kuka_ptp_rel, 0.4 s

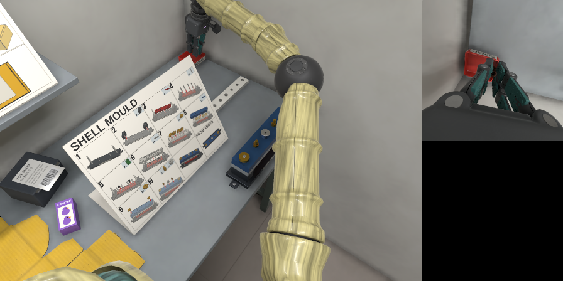R joints 115 43 57 50 -63 -80 -19, 966 -554 87, 17 7 -98, -35 94 1, 10. Torso joints 405. Camera 68 -64 778, 53 -34 -78, -53 -85 0

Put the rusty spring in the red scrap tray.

PTP_REL {A1 -2.26, A2 -2.52, A3 0.21, A4 -4.76, A5 1.38, A6 0.52, A7 -1.66}
GRIP(8.3)
